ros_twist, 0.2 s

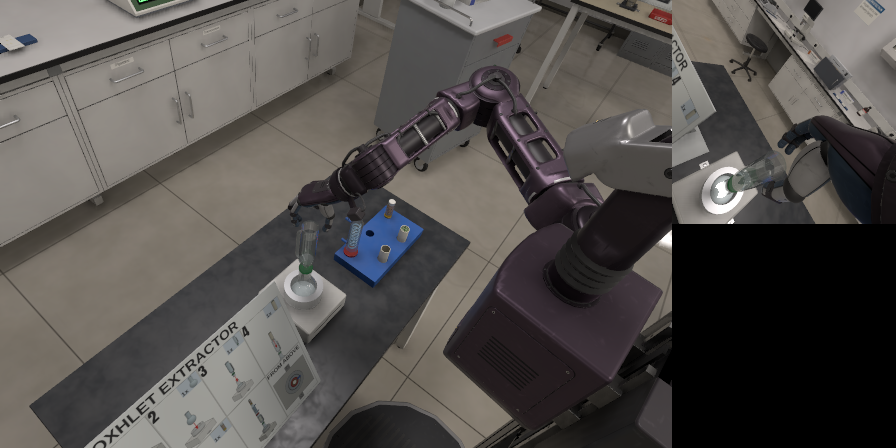R 471 12 1045, 0 0 -100, 86 51 0, 45, tips 13 10 105, 20 68 106, 6 67 105, -8 34 51, -18 33 47. Base. Camera 77 432 1709, 41 -52 -75, -69 -71 12

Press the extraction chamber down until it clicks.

twist: {linear: {x: 0.002, y: -0.002, z: 0.006}, angular: {x: 0.00, y: 0.00, z: 0.00}}
gripper: {position: 0.045}
thumb: {thumb_x: 0.000, thumb_y: 0.000, thumb_z: 0.000}
index: {index_x: 0.000, index_y: 0.000, index_z: 0.000}
middle: {middle_x: 0.000, middle_y: 0.000, middle_z: 0.000}
ring: {ring_x: 0.000, ring_y: -0.005, ring_z: 0.001}
little: {little_x: 0.000, little_y: 0.000, little_z: 0.000}
cmd_vel: {linear: {x: 0.000, y: 0.000}, angular: {z: 0.00}}
